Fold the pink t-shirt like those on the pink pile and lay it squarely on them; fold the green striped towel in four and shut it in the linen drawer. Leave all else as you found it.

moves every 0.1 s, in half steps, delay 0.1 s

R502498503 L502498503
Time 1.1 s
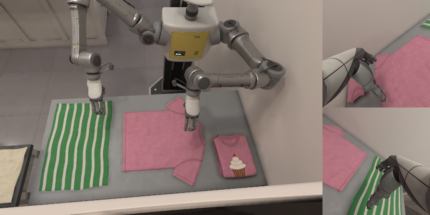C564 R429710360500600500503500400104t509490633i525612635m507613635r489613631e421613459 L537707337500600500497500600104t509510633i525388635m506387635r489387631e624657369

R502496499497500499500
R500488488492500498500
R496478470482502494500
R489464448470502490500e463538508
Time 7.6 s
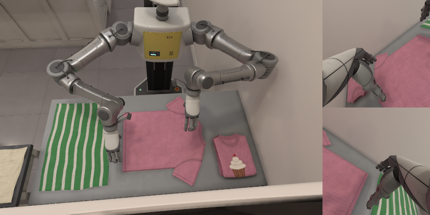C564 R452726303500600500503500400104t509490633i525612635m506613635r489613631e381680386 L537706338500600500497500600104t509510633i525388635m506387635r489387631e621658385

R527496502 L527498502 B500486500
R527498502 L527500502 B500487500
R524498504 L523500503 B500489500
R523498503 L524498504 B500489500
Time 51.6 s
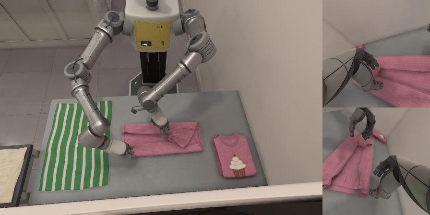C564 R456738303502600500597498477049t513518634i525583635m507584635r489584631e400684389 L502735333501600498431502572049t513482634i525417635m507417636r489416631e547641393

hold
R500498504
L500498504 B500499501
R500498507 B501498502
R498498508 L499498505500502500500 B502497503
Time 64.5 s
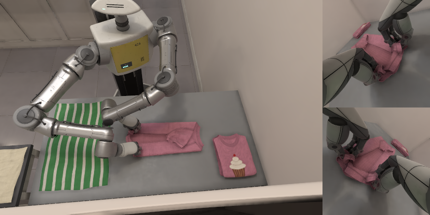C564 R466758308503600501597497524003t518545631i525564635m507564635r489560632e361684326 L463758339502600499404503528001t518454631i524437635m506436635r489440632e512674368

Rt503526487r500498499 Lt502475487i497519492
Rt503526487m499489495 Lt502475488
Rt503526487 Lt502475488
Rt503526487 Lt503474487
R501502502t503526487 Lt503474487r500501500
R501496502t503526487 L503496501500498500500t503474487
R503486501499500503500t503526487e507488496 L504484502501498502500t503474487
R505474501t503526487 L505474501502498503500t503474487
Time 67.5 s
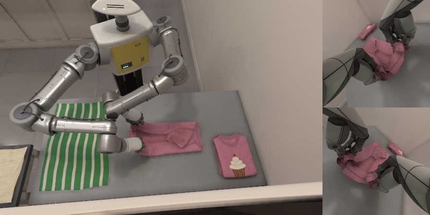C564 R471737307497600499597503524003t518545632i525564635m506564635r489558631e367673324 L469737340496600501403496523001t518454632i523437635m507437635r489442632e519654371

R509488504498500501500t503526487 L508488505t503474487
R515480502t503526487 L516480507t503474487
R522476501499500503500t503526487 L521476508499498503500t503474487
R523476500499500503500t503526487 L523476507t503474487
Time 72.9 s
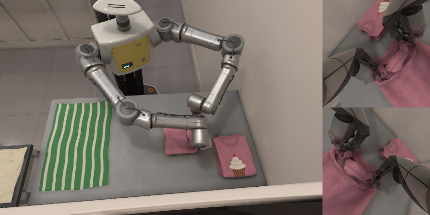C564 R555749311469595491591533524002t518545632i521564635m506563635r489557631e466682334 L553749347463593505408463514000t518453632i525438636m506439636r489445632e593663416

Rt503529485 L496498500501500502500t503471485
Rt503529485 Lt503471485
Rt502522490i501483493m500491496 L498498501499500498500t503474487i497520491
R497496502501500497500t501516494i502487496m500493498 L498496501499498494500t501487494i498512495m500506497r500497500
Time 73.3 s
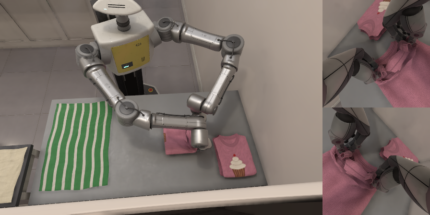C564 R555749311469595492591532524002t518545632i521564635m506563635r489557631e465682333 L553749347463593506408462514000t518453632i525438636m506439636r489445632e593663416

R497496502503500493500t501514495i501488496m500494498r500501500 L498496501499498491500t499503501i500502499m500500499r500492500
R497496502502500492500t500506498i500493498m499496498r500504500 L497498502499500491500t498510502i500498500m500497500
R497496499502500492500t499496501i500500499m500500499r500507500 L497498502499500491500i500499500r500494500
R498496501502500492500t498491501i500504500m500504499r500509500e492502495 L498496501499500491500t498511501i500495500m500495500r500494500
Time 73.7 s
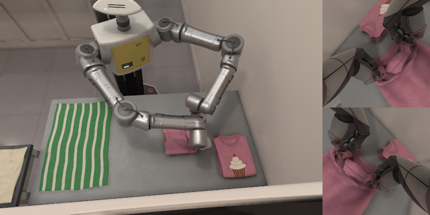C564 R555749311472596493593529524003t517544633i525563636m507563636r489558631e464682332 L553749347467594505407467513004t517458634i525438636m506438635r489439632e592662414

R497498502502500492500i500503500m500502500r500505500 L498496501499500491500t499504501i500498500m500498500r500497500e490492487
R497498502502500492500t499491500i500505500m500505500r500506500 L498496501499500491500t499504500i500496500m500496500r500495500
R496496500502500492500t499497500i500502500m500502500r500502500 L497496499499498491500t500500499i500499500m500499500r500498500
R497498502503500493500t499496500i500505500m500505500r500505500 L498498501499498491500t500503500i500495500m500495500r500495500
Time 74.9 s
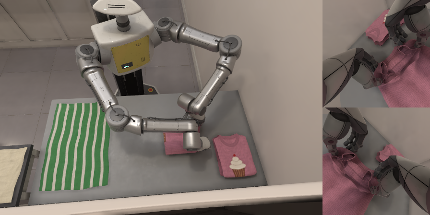C564 R557748311487599496596513525033t515526634i525575635m507575635r489577631e455684327 L554748346484599502402484513029t515472634i525427636m506426636r489426632e587658409

hold
R497498502 L498498501
hold
hold
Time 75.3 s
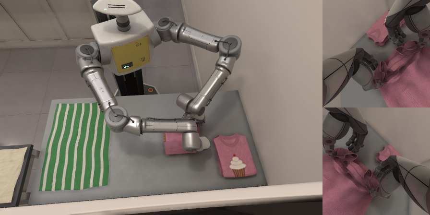C564 R557748311488599497596512525043t514521634i525581635m507581635r489581631e454685327 L554748346486599502402486513043t514479634i525420636m507420636r489419632e587658408

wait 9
R491496501501500495500 L491496501499500494500
R484496500503500489500 L486494499497498488500
R479496501503500486500 L479494496498498485500
R479496501505500485500 L479496496500498484500
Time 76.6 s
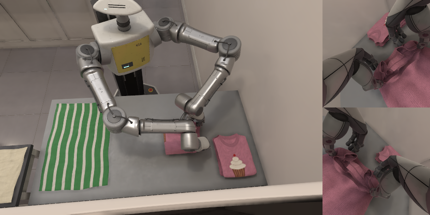C564 R556748311491600497596509525043t514521634i525581635m507581635r489581631e451685325 L553748346490599501401490512043t514479634i525420636m507420636r489419632e585657406

R482496501505500485500 L483498499499498482500
R485496502505500485500 L486498499499500482500
R488498503503500486500 L487498498498500485500
R489498502502500485500 L490498499498500485500
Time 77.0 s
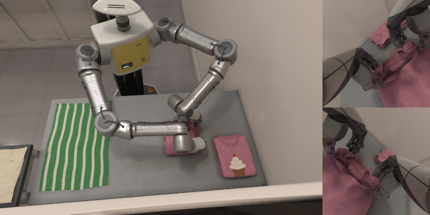C564 R553748311502600500597498525044t514521634i525581635m507581635r489581631e443688321 L551748346501600500401501511043t514479634i525420636m507420636r489419632e579657400

R492500502504500484500 L493498500499500482500
R494500501506500482500 L494500501499500482500
R495502503506500482500 L496502500499498482500
R498502504506500482500e478526499 L497504499497500480500
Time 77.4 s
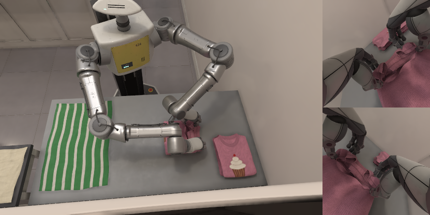C564 R552748311513599503596487525044t514521634i525581635m507581635r489581631e436692320 L550748345513599498401513511043t514479634i525420636m507420636r489419632e574656395

R499504503504500484500 L500504500499500482500
R501504502502500485500 L501504502498500485500
R505502504503500489500 L504502502498500489500
R508500505502500492500 L507500500499500491500
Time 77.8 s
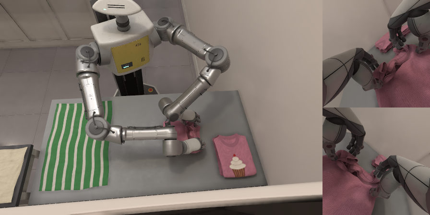C564 R552749312524597506594475525044t514521634i525581635m507581635r489581631e432697319 L550749345525597497404525511043t514479634i525420636m507420636r489419632e569657390

R510500505501500495500 L513500502499500494500
R515500505501500495500 L517500501500500496500
R522498505 L523500503500500496500
R525498506501500497500 L526498501
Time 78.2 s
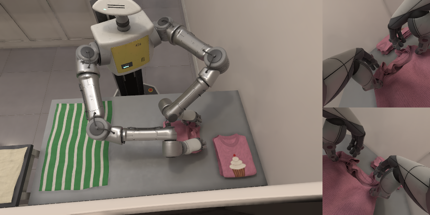C564 R555749312529595507592470524044t514521634i525581635m507581635r489581631e433700320 L553749345529596497405529510043t514479634i525420636m507420636r489419632e568658390

R526498505501500497500 L529498501
R526498505 L530498503499500498500
R527498507 L530498503500500496500
R526498505499500498500 L527498502
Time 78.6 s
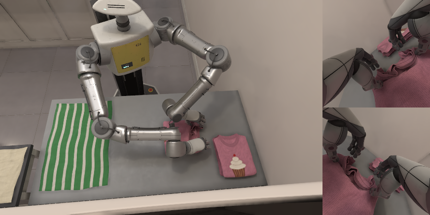C564 R561749313530595508592468524044t514521634i525581635m507581635r489581631e438701322 L559749345531595497405531510043t514479634i525420636m507420636r489419632e571657392

R524498504 L524498502
R521498504501500497500 L524498502499500498500
R519496505 L522498501
R519498505 L520498502
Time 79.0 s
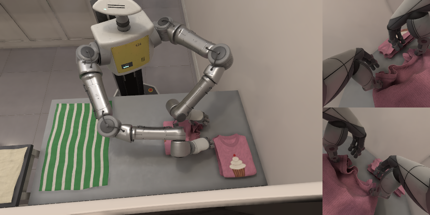C564 R566749313531595509591468524044t514521634i525581635m507581635r489581631e444702324 L564749345532595497406533510043t514479634i525420636m507420636r489419632e573656394

R519498505499502498500 L518498503
R518498503 L518498503499500498500
R518498503499500498500e527498514 L518498503
R518498503e530496515 L517498501
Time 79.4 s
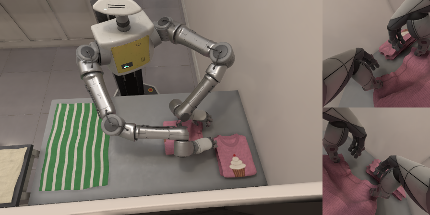C564 R570749314532594508591467524044t514521634i525581635m507581635r489581631e448702326 L569749345533594496406533510043t514479634i525420636m507420636r489419632e575656396

R516496504 L518500503
R516498504 L517498501
R515498502 L515498502
R514498503 L514498501
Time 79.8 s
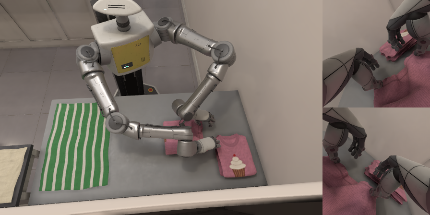C564 R574749314532594509591467524044t514521634i525581635m507581635r489581631e453701328 L573749345533594496406533510043t514479634i525420636m507420636r489419632e577656398

L508498502
hold
hold
R497496502
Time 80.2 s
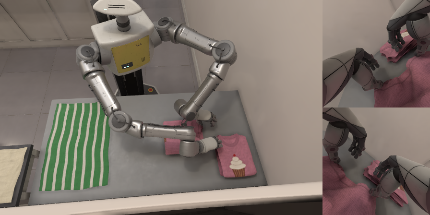C564 R577749314532594508591467524044t514521634i525581635m507581635r489581631e455701330 L575749345533594496406533510043t514479634i525420636m507420636r489419632e578656399

hold
hold
hold
hold
R497496502
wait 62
R497494502m500501500 L497494502t500501500i500499500m500499500r500499500
R494490501499502503500t500499500i500501500r500501500 L495490503501500502500t500500499i500500499m500500499r500500499
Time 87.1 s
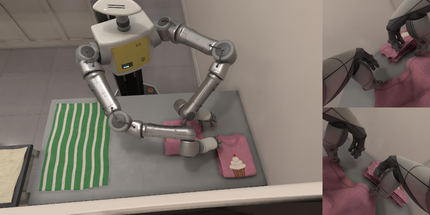C564 R577749314532594508591467524044t514521634i525581635m507581635r489581631e455701330 L575749345533594496406533510043t514479634i525420636m507420636r489419632e578656399

R494486501500502504500 L494488501500500504500t500501500i500499500m500499500r500499500
R491484501499502505500t500498500i500502500m500501500r500502500 L492486502499498505500
R489486502499502505500r500501500 L489486502500498507500t500502500i500498500m500498500r500498500
R487486498500502507500m500502500r500501500 L488486503500500507500
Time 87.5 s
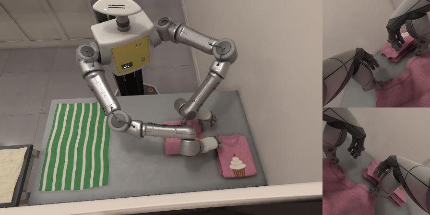C564 R576747314530595508592469523046t514520634i525582635m507582635r489583631e455699329 L574748345531595496405531510045t514480634i525419636m507419635r489418632e579654400

R486488499501502509500t500499500i500501500r500501500 L487488501500500507500t500502500i500498500m500498500r500498500
R486488499499502510500t500498500i500501500m500502500r500502500 L485490502499498510500
R481494500499504510500i500502500m500502500r500502500 L482494504498498513500t500502500i500498500m500498500r500498500
R476496498500504512500 L477496505498498513500
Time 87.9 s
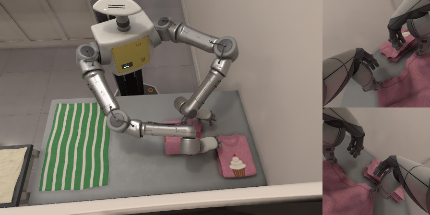C564 R574745313524597507594475522049t513518634i525583635m507584635r489584631e455695328 L572746345525597496404526509049t513482634i525417636m507417635r488416631e580653402

R469498500502504515500t500497500i500503500m500502500r500503500 L470498504497498514500t500503500i500497500m500497500r500497500
R467498499501504518500t500498500i500501500r500501500 L467498504496498516500t500501500i500499500m500499500r500499500
R461498498501504518500t499497500i500503500m500503500r500503500 L464500506494496518500t499504500i500497500m500497500r500497500
R461498498503504517500t500499500i500501500m500501500r500501500e496476493 L463500504494496518500t500501500i500499500m500499500r500499500
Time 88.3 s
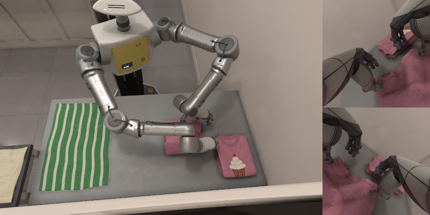C564 R568746313515599507597484519054t513516634i525586635m507586635r488587631e452692326 L566746346516599494402516507054t513484634i525414635m507414635r488414631e581653403

R464500499503504517500t499496500i500504500m500503500r500504500e498482497 L464502503496496516500t499504500i500496500m500496500r500496500
R468500498501504513500t500499500i500501500m500501500r500501500e498488497 L469502503497498514500t500501500i500499500m500499500r500499500
R477504500501504509500t500497500i500503500m500503500r500503500 L479504504498498508500t500503500i500497500m500497500r500497500
R484504500501502506500 L485504502499498505500
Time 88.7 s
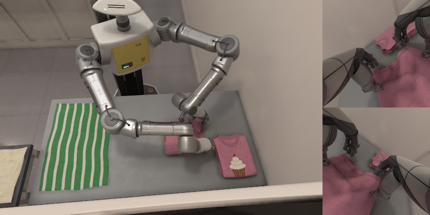C564 R561746312504600508599495516060t512513634i525589635m507589635r488589631e450688324 L559746346505600491400505504059t512487634i525411635m507411635r488411631e582654404

R488508500500502504500 L489508502500498504500
R491512501 L489512502
R492518502499502503500 L492518502499500503500
R491518501 L492520502499500503500
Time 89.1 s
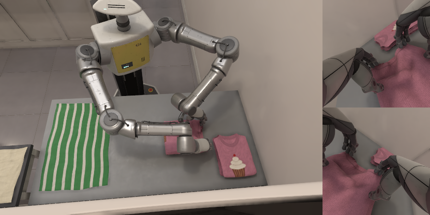C564 R558748312501600509599498514063t512511634i525590635m507591635r488591631e449688324 L556748347501600491400502503063t512489634i525410635m507410635r488409631e582656404

R494520501499500503500 L495520503
R494520501 L496518500501498502500
R497520502 L496518500
R497518502 L496518500
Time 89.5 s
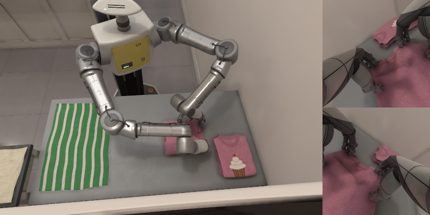C564 R557752312499600509599500514063t512511634i525590635m507591635r488591631e449690324 L555752347500600491400500502063t512489634i525410635m507410635r488409631e582659403

R497516502 L497518502
R497514502 L497514502
L498508501
R497502502
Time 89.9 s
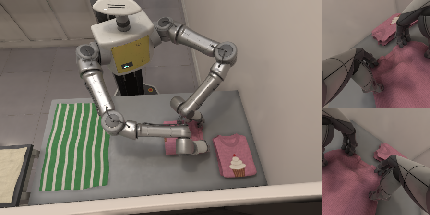C564 R557756312499600509599500514063t512511634i525591635m507591635r488591631e449693325 L555756347500600492400500502063t512489634i525410635m507410635r488409631e582661401

hold
Ri499500500m499500500
L498500501
Lt500501500
Rt500499500
hold
hold
Rm501501500
Lm499499500
Ri501500501
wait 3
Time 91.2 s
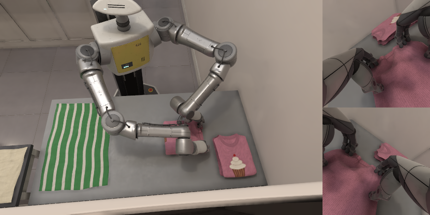C564 R557756312499600509599500514063t512511634i525591636m507591635r488591631e449693325 L555757347499600492400500502063t512489634i525410635m506409635r488409631e582662401

Ri500500499 Lm501500501
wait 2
R498502501t500499501m499500500 L498504501
R498504501i499500500 L498506501
R497504502 L498506501
Rt500499500 Lm500499500
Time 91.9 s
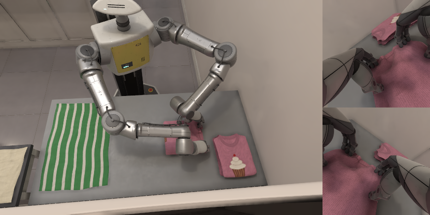C564 R557757312499600508599500514063t512511635i525591635m506591635r488591631e449693325 L555757347500600491400500502063t512489634i525410635m507409636r488409631e582662401

Rt500501499i500498500m500499500r500497500 Li499500500m500499499
Rt500506499i500495500m501498500r500494500
Rt500511499i500492500m501496500r500494500 Lt500499500i500502500m500502500r500502500
R496504500t501519498i500488499m500493499r500495500 L497504502t500496500m500501500r500505500
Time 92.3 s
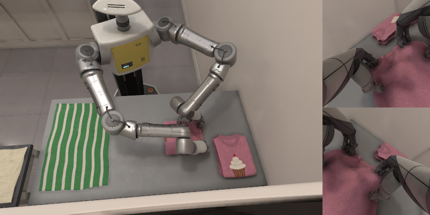C564 R557757312499600508599500514059t512513634i525588635m506590635r488587631e449693325 L555757347499600492400500502063t512489634i525410635m507409635r488409631e582662401

R493502500t501520497i499487499m500492499r500495500 L494504501t501486499i500507500m500504500r500505500
R491502501t500514498m500493500r500494500 L493504500t502474496i499514498m500507499r500504500
R491502501t499505499i500493499m500494500r500492500 L493504500t503465492i499520497m500512499r500504500
R491502501t499499501i500496500r500492500 L494504501t502471492i499518496m500513498r500506500
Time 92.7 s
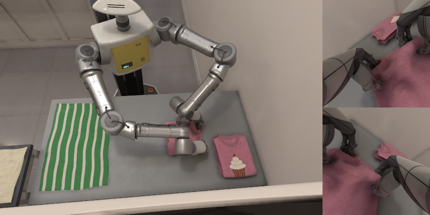C564 R556757311499600509599500514031t516531632i524576634m507580634r488580631e448693325 L554757346499600492400500502038t515472632i524420634m507414634r488415631e582662401

Rt499498501m500497500 L492502502t500486496i499511498m499511499r500509500
R491502501t499496501i500500501m500499500r500499500 L492502502t498500501i500504500r500510500
R491502501t499494502i501503501m500500501r500504500 L492502502t498503502m500504501r500508500
R488502500m500500501r500504500 L492502502t498506503i500500501m500502501r500503500
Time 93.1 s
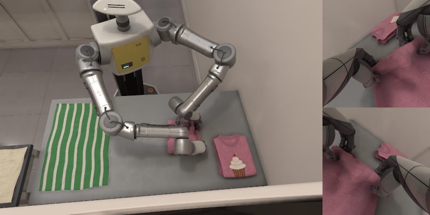C564 R555757311499600509599500514032t515529633i524575635m506578634r488575631e447693324 L553757347500600491400500502014t518458630i524430633m506425634r488425632e581662400

R488502500t500498501i500499500r500499500 L491502501t498510503i500497501
R490504499i500499500 L491502501t498512503i501495502m500501501r500498500
R490504499t501508498i499495499m500497499r500495500 L489502502t498508503i501498502m500500501r500501500
R490504499t502519495i499489497m500494498 L489504502t499505502i501500501m500503501
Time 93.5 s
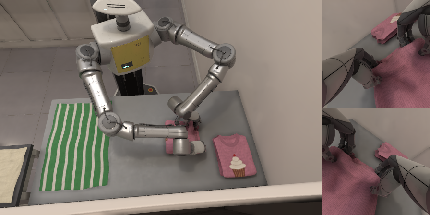C564 R554757311499600509599499514034t515527634i525577635m506578635r488575631e446693323 L552757347500600491400500502025t516467633i525427635m506424635r488426632e580662400

R491504501t503529490i498483495m500491497 L491504501t500496499i500503499m500502499r500505500
R491502501t503529489i499483495m500491498r500498500 L491504501t501485496i499509497m500506498r500505500
R491502501t501522491i499486496m500492498r500497500 L491504501t502476492i498514496m500508498
R490502499t501519492i499485496 L491504501t503472489i498516495m500509498
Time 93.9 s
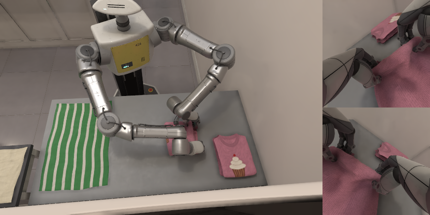C564 R553757311499600509599499514011t518544630i525569634m507573634r488572631e445693323 L551757347500600491400500502015t517461632i524432634m506427634r488430632e580662399

R491502501t501520491i498484495m499492498r500497500 L492502502t502476489i498514495m500508497r500502500
R490502499t501521491i498483495m499491498r500496500 L492502502t502477489i499515494m500508497r500503499
R490504499t501521491 L492502502t502477489i499516494r500504499
R490504499t502522490i498482494m500491497r500496500e500496500 L491502501t502477489m499508498
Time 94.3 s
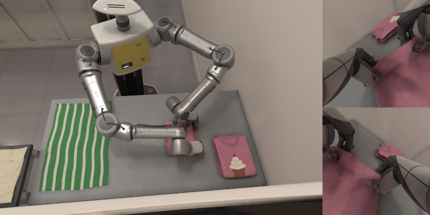C564 R552757311499600509599499514009t518544631i525569634m506571634r488569632e443693322 L550757347500600491400500502008t518456631i525433634m507431633r488431632e579663398

R491504501t502523490i498481494m500490497e500496500 L491502501t502477489r500504500
Rt502523490r500497499 Lt502476489i497517494m499508498
R494504501t502523489r500497499 Lt502476489
Rt502524488i498481493m500490497r500496499 Lt502476488m500508497r500503499
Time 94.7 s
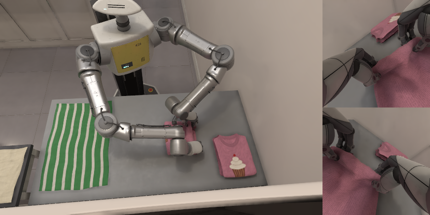C564 R551757311500600509599499514009t518544631i525568635m506570634r488567632e442692322 L549757347500600491400500502008t518456631i525433634m506432634r488433632e579663398

Rt502525488i498480493 L497504502t502475488m500509497r500504499
Rt502525489 Lt502475488i498518493
Rt502525488m499490496 Lt502475488
Rt503526487m499489496r500496499 Lt502475488
Rt503526487i497480492 Lt502475488
Rt503526487 Lt502475488
Rt503526487 Lt502475488
Rt503526487 Lt502475488
Rt503526487 Lt502475488
Rt503526487 L497502502t502475488
R496498500t503526487 L497496502t502475488
R496490500t503526487 L497490502500500500500t502475488
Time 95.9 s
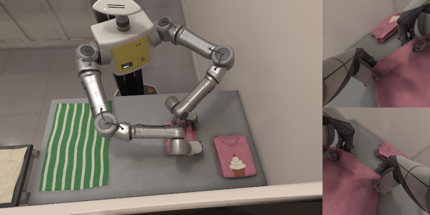C564 R551756311499600509599499514008t518544632i526567635m506569635r488565632e442692322 L549757347500600491400500502007t518456631i524433634m506432634r488434632e579663398

R494482501t503526487 L497480502t502475488
R494474501499502498500t503526487 L495472503499500498500t502475488
R494466501t503526487 L495466503t502475488
R497462502501500497500t503526487 L495464503501500497500t502475488m500508497
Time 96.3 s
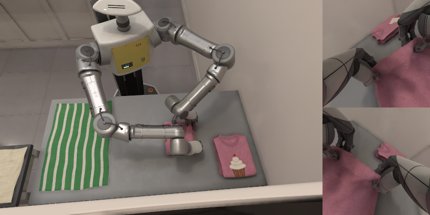C564 R550754311499600509599499513008t518543632i526567635m506568635r488565632e441690321 L548754347500600491400500502007t518456631i524433634m506433634r488435632e579660398

R497462502t503527487 L497462502t502475488
R496464500t503527487 L497462502501500497500t502475488i498519494
R496464500499500498500t503527487 L497466499t502475488
R497466502t503527487 L496468500t502474488i498519493
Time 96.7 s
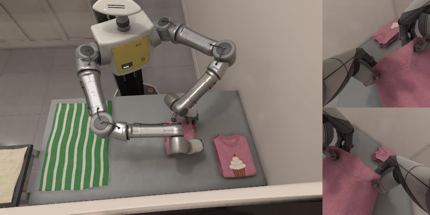C564 R550747311501600509599498513008t518544632i526567635m506568635r488565632e439687320 L548747347502600491400502502007t518456631i524433635m507433634r488435632e578656399

R497472502501500497500t503527487 L497472502t503473488m499509497r500503499
R497476502t503527487 L497476502501500497500t503473487i498519492
R497484502t503527487 L498484501t503473487r500504499
Rt503527487m500489496 Lt503472486i498520492m500510496
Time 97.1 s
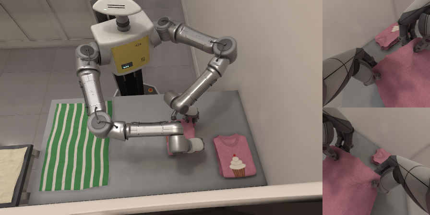C564 R549741311502600509599497513008t518544632i526567635m506568635r488565632e438684319 L547741347503600491400503502007t518457632i524434635m506434635r488435632e578652400

Rt503527487 Lt503472486
Rt503527487 Lt503472486m500509496
Rt503527487i497480492r501497500 Lt503472486
Rt503527487 Lt503472486
Rt503527487 Lt503472486
R498500501t503527487 Lt503472486
Rt503527487 Lt503472486
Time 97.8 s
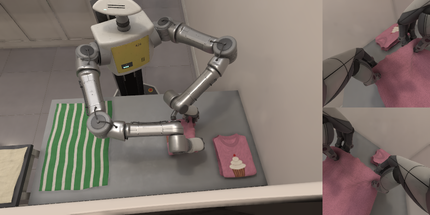C564 R549740311502600509599497513007t518543632i526566635m507568635r489564633e438684319 L547740347503600492400503503006t518457632i523434635m506434635r488437632e578652400

Rt503527487 Lt503472486
Rt503527487 Lt503472486
Rt503527487 Lt503472486
Rt503527487 Lt503472486
Rt503527487 Lt503472486
Rt503527487 Lt503472486
R497490502t503527487 L495488503t503472486
R494480501t503527487 L492480502t503472486
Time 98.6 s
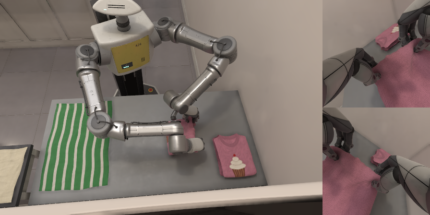C564 R549740311502600509599497513007t518543632i526566635m507568635r489564633e438684319 L547740347503600492400503503006t518457632i523434635m506434635r488437632e578652400

R492470502t503527487 L491472501t503472486e493482500
R490468503499498498500t503527487 L491470501499498498500t503472486
R492466502t503527487e495482499 L491466501t503472486
R493466500501500497500t503527487e495482499 L492466502t503472486
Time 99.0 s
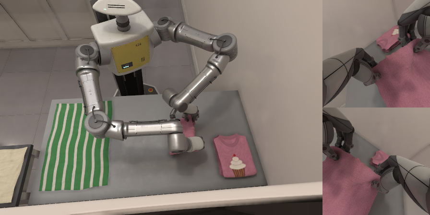C564 R548735311503600509599496514007t518543632i526566635m507568635r489564633e436682319 L546735347504600491400504502006t518457632i523434635m506434635r488437632e577648400

R493462500t503527487 L494462501501502497500t503472486
R492460502t503527487 L496458500t503472486
R492458502t503527487 L496460500t503472486
R496456500501500497500t503527487 L497456499t503472486
